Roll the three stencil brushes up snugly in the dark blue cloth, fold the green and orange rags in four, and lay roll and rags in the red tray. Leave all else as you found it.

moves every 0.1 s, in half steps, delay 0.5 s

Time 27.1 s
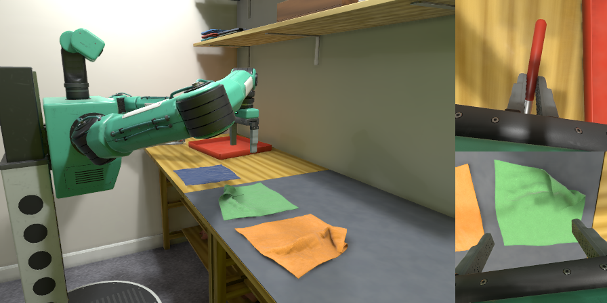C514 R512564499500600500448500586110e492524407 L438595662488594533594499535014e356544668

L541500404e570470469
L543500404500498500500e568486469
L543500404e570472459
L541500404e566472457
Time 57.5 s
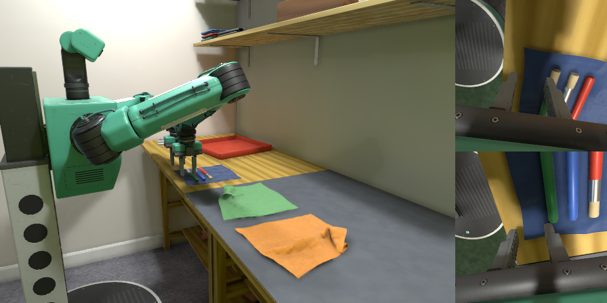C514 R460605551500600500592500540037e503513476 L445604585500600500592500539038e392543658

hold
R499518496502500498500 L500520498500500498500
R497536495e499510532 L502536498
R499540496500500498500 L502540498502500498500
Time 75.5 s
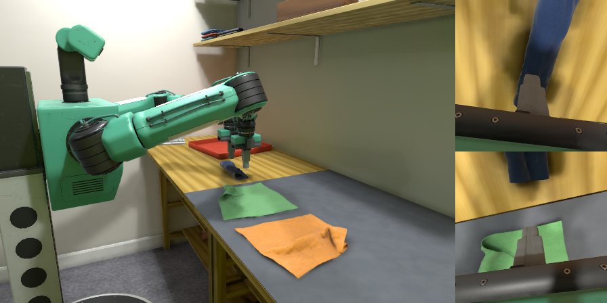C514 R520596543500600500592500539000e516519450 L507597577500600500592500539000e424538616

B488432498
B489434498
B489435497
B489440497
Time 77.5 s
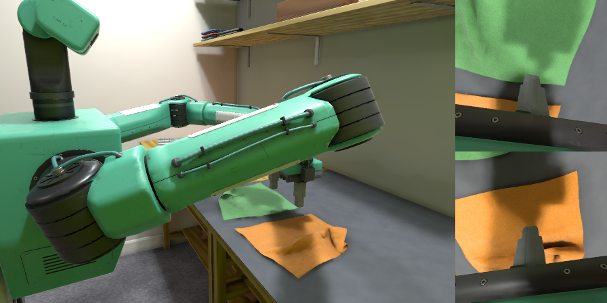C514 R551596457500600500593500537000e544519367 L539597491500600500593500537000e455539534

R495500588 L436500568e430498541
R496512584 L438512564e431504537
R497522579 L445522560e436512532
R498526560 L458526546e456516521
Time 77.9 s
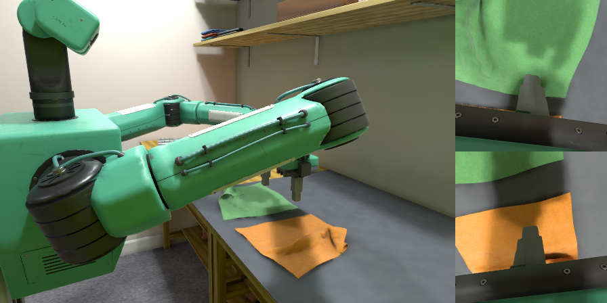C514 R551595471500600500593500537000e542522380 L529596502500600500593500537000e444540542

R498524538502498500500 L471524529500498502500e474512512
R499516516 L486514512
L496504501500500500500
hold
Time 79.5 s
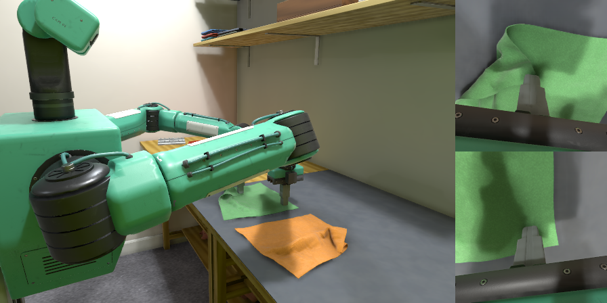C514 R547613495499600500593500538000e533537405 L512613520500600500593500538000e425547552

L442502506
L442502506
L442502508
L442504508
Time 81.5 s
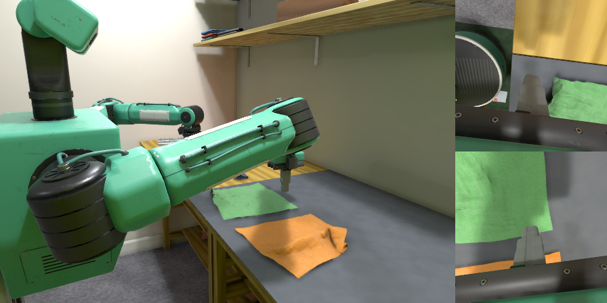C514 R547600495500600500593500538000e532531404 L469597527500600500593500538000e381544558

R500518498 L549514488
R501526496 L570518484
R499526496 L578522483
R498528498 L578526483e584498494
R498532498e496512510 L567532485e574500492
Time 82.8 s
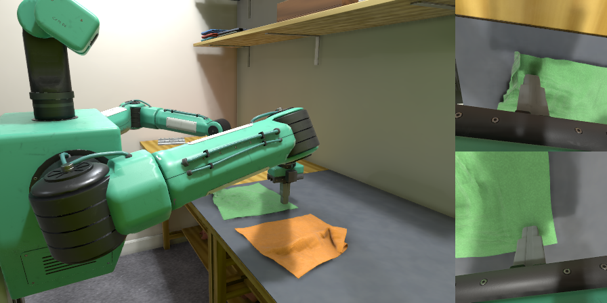C514 R547612495499600500593500538000e532536405 L493610522500600500593500538000e406546557

R499506496 L454498484
R499502496 L458490485
R499480496 L475460490e484480499
R498456498 L491432494
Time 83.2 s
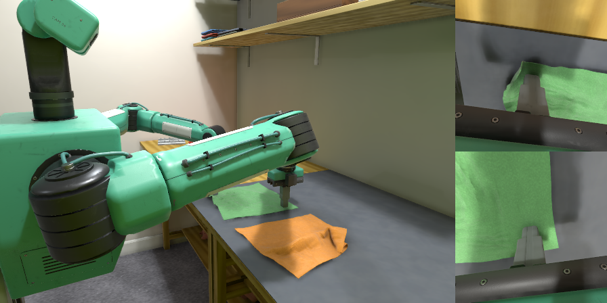C514 R548614495500600501593500538000e532537405 L486614521501600500593499538000e400548558

R498444498 L498428498
R498450498 L500444498
R498472498 L502470500
L502492498
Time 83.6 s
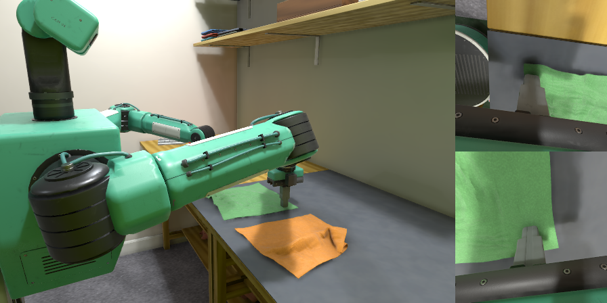C514 R547613495500600500593500538000e532537405 L478612518500600500593500538000e393547558

hold
hold
R501500496500500498510 L519500507500500500510
R505500497500500498512 L542500517500498500512
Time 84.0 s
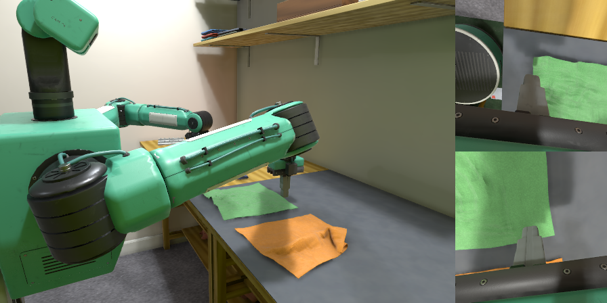C514 R547602495500600500593500538000e532531404 L478599518500600500593500538000e393543558

R509502497500498500500 L563500523
R509504497500498500508 L578498530502498500508e564492493
R509504497500498500500 L586496533e569488489
R509502495500496500508 L587496535500498498508e571492486
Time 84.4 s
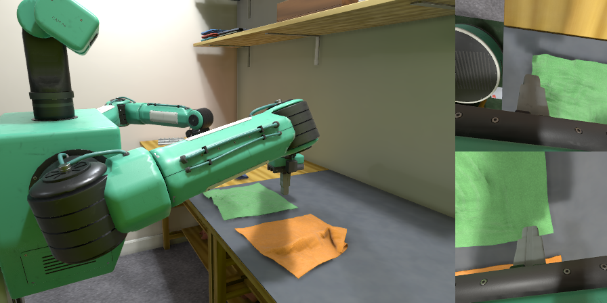C514 R547602495500600500593500538000e532531404 L478598518500600500593500538000e394543558

R509502495 L587498535500496498500e570494484
R511502498500498500508 L585498535500496498508
R511504498500498500500 L587498535
R509502495500498500503 L587504535502498498503
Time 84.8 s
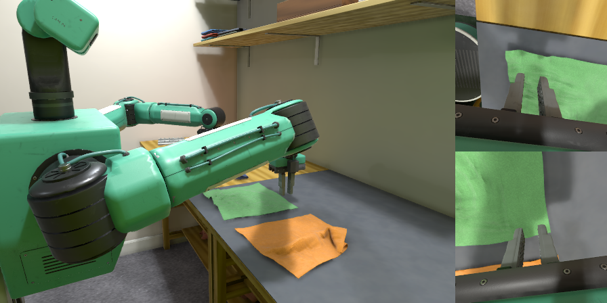C514 R549603495500600500592500539020e532532405 L493598525499600500592500539020e407541557

R511502496500498500500 L582516532
R513502496500498498500 L574528529502498498500e570510469
R511502498 L555532524
R509500497 L536528514
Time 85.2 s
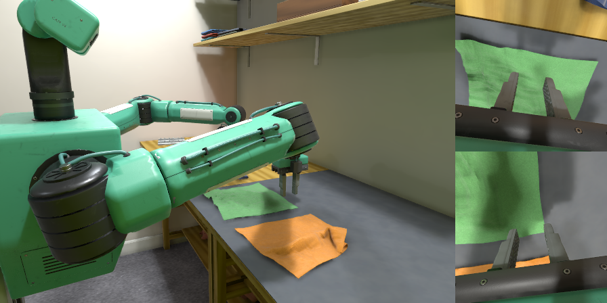C514 R552603495500600500591500541036e532533405 L512597533500600499591501541036e422541553

L517518507
hold
hold
hold
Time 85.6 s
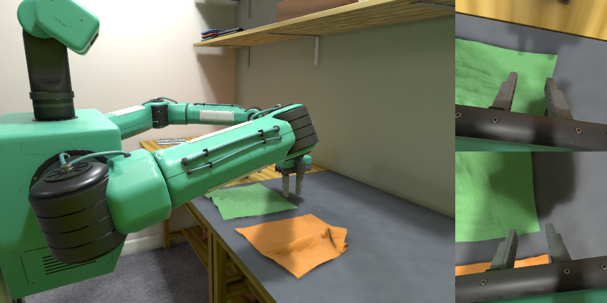C514 R554603495500600500591500542039e532534405 L527601539500600500591501542039e434543548

hold
hold
R492518499500498502500 L498516498500498502500
R486536500499498504500 L496534497
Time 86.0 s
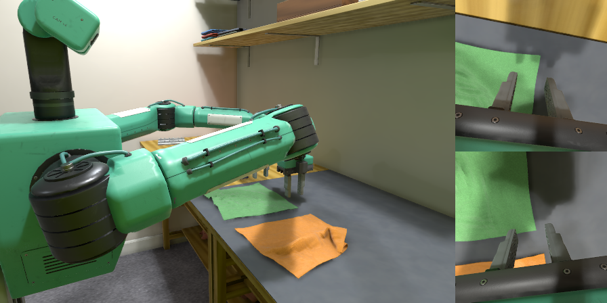C514 R555603495501600500591499542039e532534405 L532605542500600500591500542039e438544546

R486542500 L498540498500500502500
R490536498 L498536500
R494530497 L498530498500500502500
R496524497500500500492 L496526497500500502492
R497514495 L497514495
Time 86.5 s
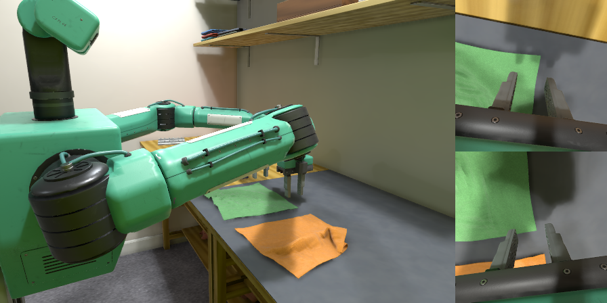C514 R555604495500600500590500543039e532535406 L532606542500600500590500543039e439545546

R495508495500500500491 L495504495500500498491
R493508495 L493506495
R493508495500500500490 L493506495500500500490
R489508492 L489506494
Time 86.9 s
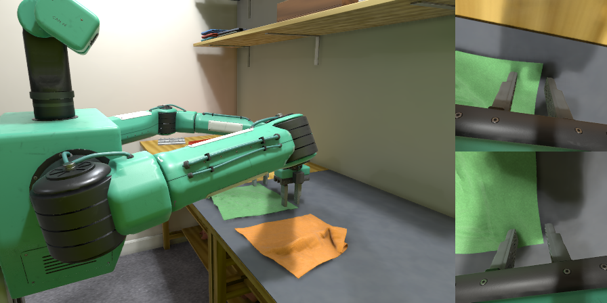C514 R553613495499600500590501543038e532540407 L532614542498600499590502543038e440550546

R491508494500500500494 L491506494500500500494
R487508492500500500494 L485506491500500500494
R487508492e504502499 L487506492e491494505
R487508492e501496496 L487506494
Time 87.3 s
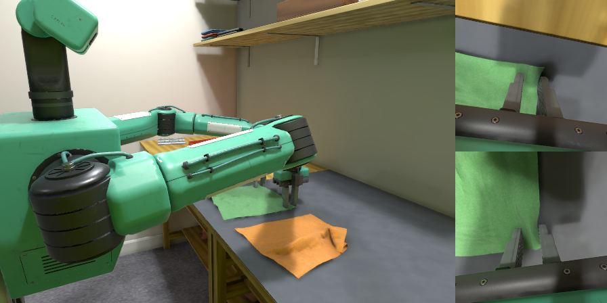C514 R552614495499600499590501543022e532540406 L531615541499600500590501543022e439550546

Re500502502
hold
hold
R487490492 L487490494
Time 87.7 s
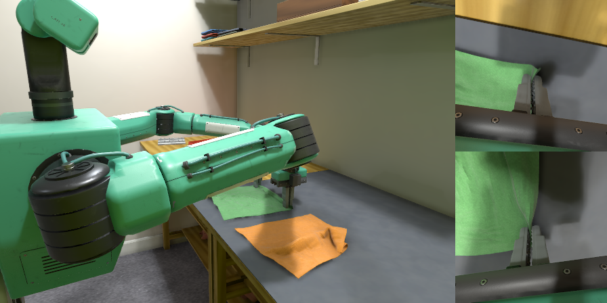C514 R550614494499600499590501543004e533538404 L529615540499600500590501543003e436549548

R478472488500500500500 L478470488500500500500
R470452485503500494500 L468450484501500494500
R461442479504500490500 L461442479504500490500
R449440475506500487500 L450444473506500487500
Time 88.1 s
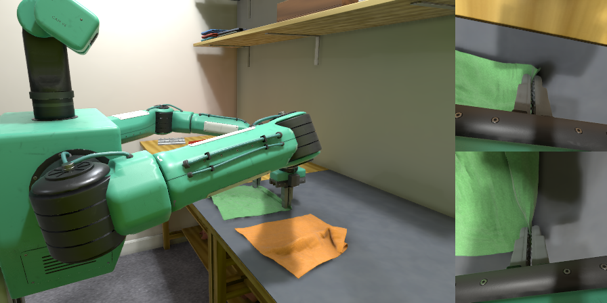C514 R549614493499600500590501543004e533538404 L528615540499600500591501543003e436548548

R440446471509500483500 L440448469509500483500
R431462466510500479500 L429464465510500479500e415480524
R427480465510500479500e486436477 L427480463510500479500
R438494471507500485500e484452489 L438494469507500485500
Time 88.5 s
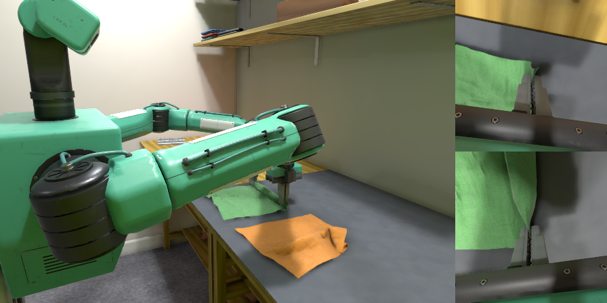C514 R544606491502600501590498543003e535529399 L523607538502600501590498543003e428545551

R457500478506500491500 L457500478504500490500
R478502488503500496500 L480502488
L493502493
hold
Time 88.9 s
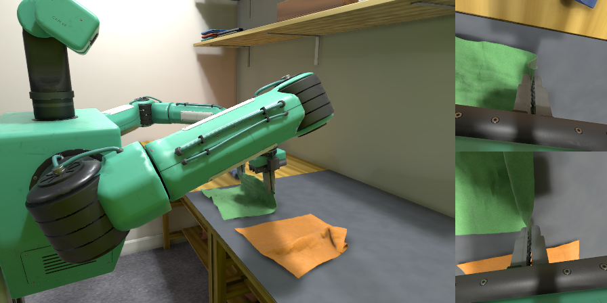C514 R532597485514599506589485543003e534517393 L512598532513599507589485542003e414541555

hold
hold
hold
R483510493503500494500 L487508496503500494500
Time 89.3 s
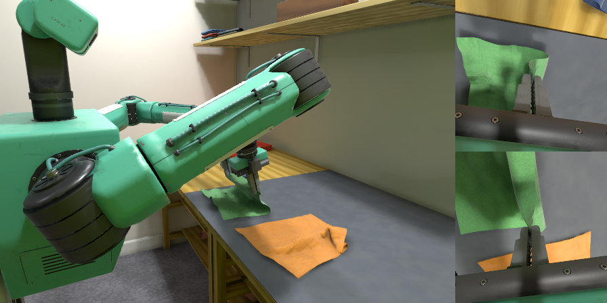C514 R522596481522597511588476542003e532509391 L502597527522597510588476541003e404541557

R466518488506500487500 L471518491506500487500
R450524485507500483500 L456526486509500483500
R442528484509500481500 L448528485509500481500
R442532484510500479500 L450530485509500481500
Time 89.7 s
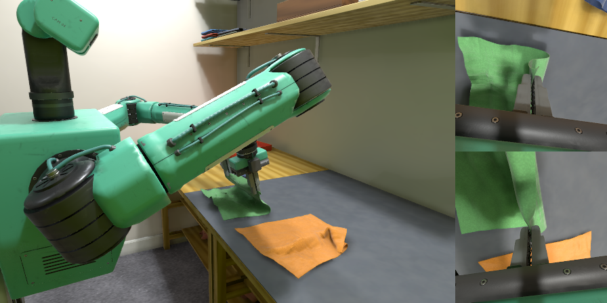C514 R522596481522597510588476542003e532509391 L502597527522597510588476541003e404541557

R444530484509500481500 L452530486507500481500
R452530484506500487500 L458530485506500487500
R464528486503500492500e479498529 L466530486503500492500
R474526487 L476528486
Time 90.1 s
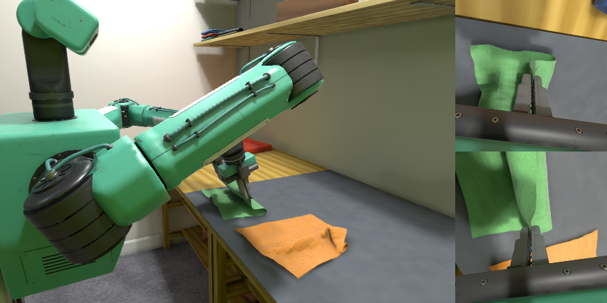C514 R513601478533593515584464540003e527505395 L494602525533593516584464540003e392545558

R480524488500500500514 L480524488502500500514
R487514492500500500500 L489512494502500500500
hold
R498498498 L498498498
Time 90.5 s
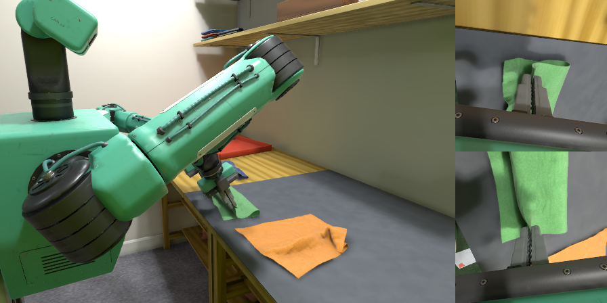C514 R503607475542588520580453538003e521503403 L485608522542588520580453538003e382549558

hold
hold
hold
hold
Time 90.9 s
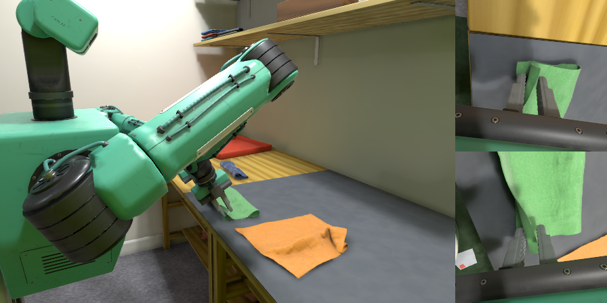C514 R500610474543588520580453538017e520504405 L482611521542588521580453538017e380550558

hold
R491480492498508510500 L491480492494500511500
R486456487497516518500 L484458487490500523500
R497432483497516520500 L490440476490500523500
R514424480497514518497 L502436464491500517497e545464500
R544440469498512514500 L520452441494500513500e575464499
R570466459498512512500 L538474419496500511500e606472496
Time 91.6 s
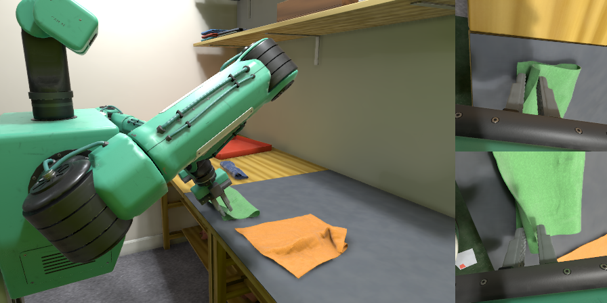C514 R500610474543588520580453538017e520504405 L482611521542588520580453538017e380550558

R583490453496510511500 L550492407496500510500e624476487
R583500453496510510496 L551498403496500510496e625478479
R581502455498510510500 L549500405497500508500e623484470
R581500455498510510500 L547502405497500508500e620486462
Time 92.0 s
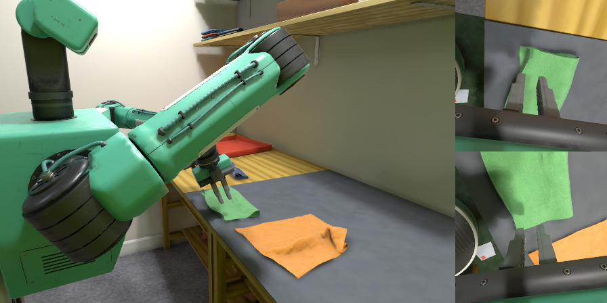C514 R501595470531594513590466529014e526499390 L481598515528595513586469541014e390543558

R583502455498510510500 L549502405495500507500e613490456
R583502455496508510500 L551502405495500507500e610492448
R581502455496508510500 L549502405496500510500e607492441
R581502455498510510497 L549502405497500508497e600496438
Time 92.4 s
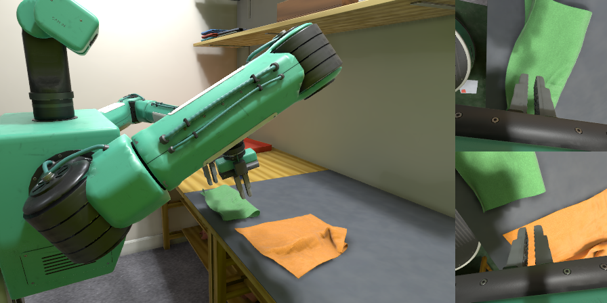C514 R519592461524597508594474522010e535502375 L492595495520597510588477542010e417538554

R581502455498510510500 L549500405495500507500e593500433
R581500455498510510493 L549500405495500507493e585500431
R581502455496510510500 L548502407497500508500e582502425
R580504457496510510500 L548504407497500508500e576506422
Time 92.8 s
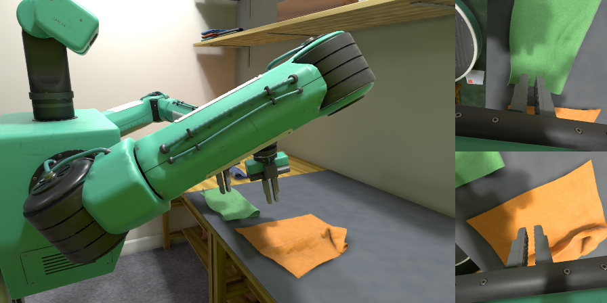C514 R535592453518598506597482517010e539506364 L501596477515599507589483542010e436536547

R580512457498508510500 L548512409495500507500e568512422
R576522458499508508500 L543522414495500507500e560518425
R559530465497508506500 L532528432497500506500
R538528478497506504500 L520530455497500504500
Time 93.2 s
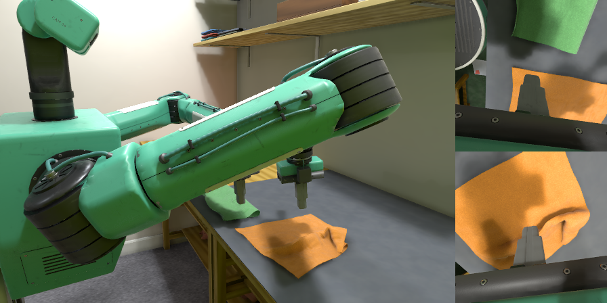C514 R553592444510599503599490510000e543511353 L513596457508600504590491543000e457536532

R518516491500502502500 L508520479
R504506499
R498500500 L498500502
hold
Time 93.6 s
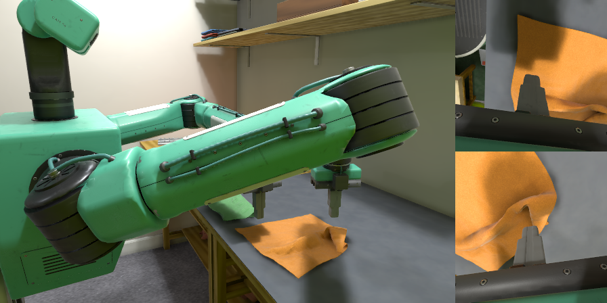C514 R572595434502600501600498502000e546519347 L524599435501600501590499543000e475539512

hold
hold
R497500504 L497500504
R495500503
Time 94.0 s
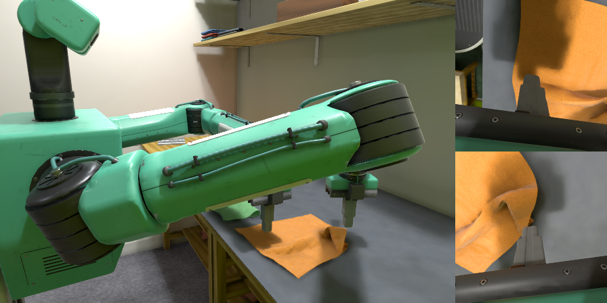C514 R576598432500600500600500501000e546521347 L526602431500600500590500543000e476541509

L497500504
hold
hold
hold
R490516498 L494518497
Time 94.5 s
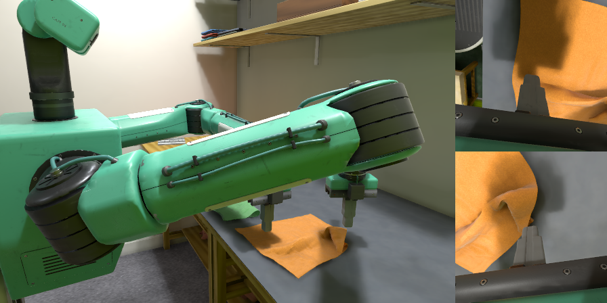C514 R576598432500600500600500501000e546521347 L526602431500600500590500543000e476541510

R483534495 L492536497
R481544493 L494542497
R485542495 L496538497
R490538496e503508509 L494534499
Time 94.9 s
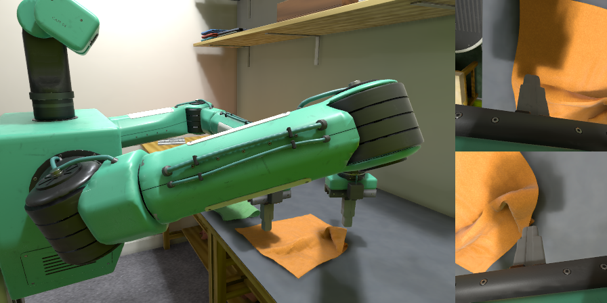C514 R576598432500600500600500501000e546521347 L526602431500600500590500543000e476541510

R494534499e504512511 L496528501
R498528502e505514509 L498522502
R500526500 L498520500
R511514498500494500500
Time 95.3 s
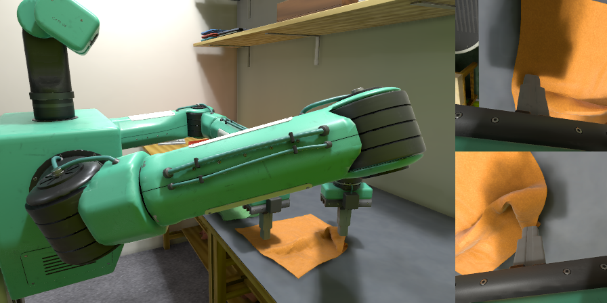C514 R573605431500600500600500501000e547523346 L526609431500600500590500543000e476544510

R523506496500488500500 L498510500
R535506496500480500500
R539504497500474500500
R541504497498472500500
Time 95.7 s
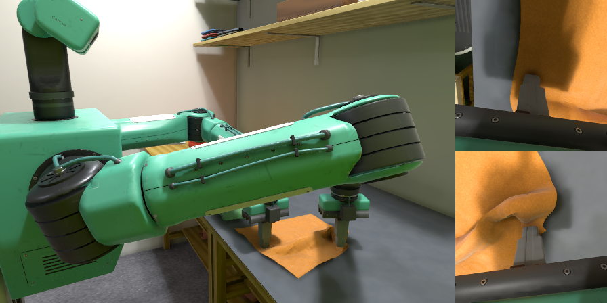C514 R573613431500600500600500501000e548526347 L525614431500600500590500543000e477548510

R539504495498472500500
R538502490500472500500
R538502482500474498500
R534502477500478498500
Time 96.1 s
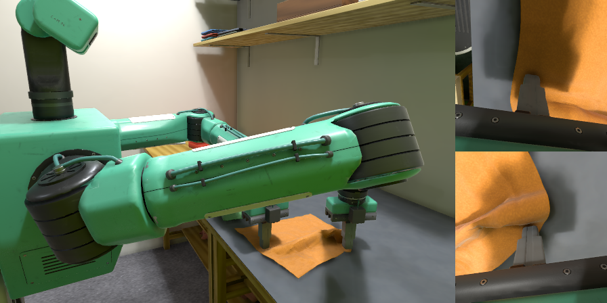C514 R578613431500600500599500512000e548528348 L525614431500600500590500543000e477548510

R528496476500482500500
R519470483500488500500
R508448491
R503442496
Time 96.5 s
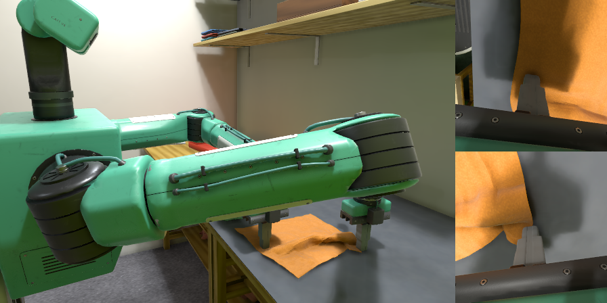C514 R588613429500600500594500535000e549532348 L525614431500600500590500543000e477548510

R500450500
R500470500
hold
Re499494508
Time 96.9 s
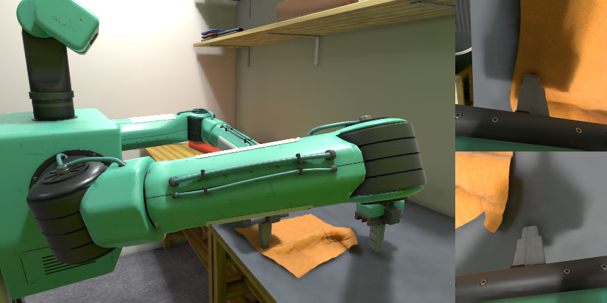C514 R593608425500600500590500543000e549531346 L525614431500600500590500543000e477548510

hold
hold
R487504502500512500510
R475506504500522500518
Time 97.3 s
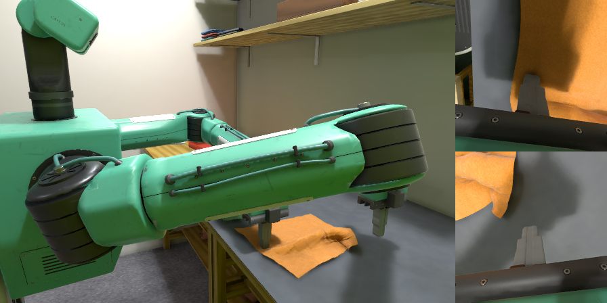C514 R593601425500600500590500543000e548528345 L525614431500600500590500543000e477548510

R469508505500528500500
R467510504500532500510
R467510504500532500500
R467510504500532500508
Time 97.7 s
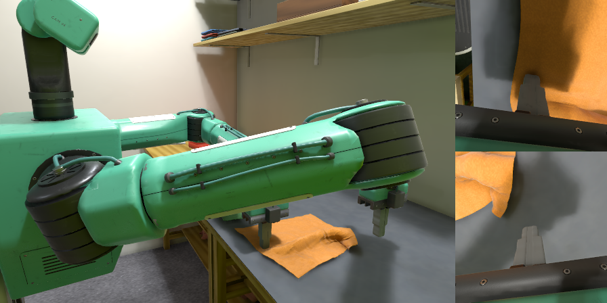C514 R592601425500600500592500540009e548527345 L525614431500600500590500543000e477548510

R469516503500528500500
R475524502500524500500
R486530502500514500500
R494534501
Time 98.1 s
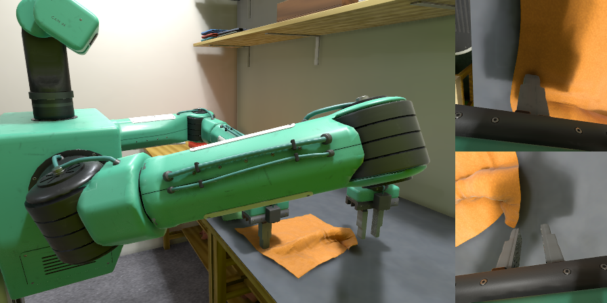C514 R585603426500600500598500518028e548525344 L525614431500600500590500543000e477548510

R498534500
R498530500500500500489
R494516501
R492504501500500498489e499494506
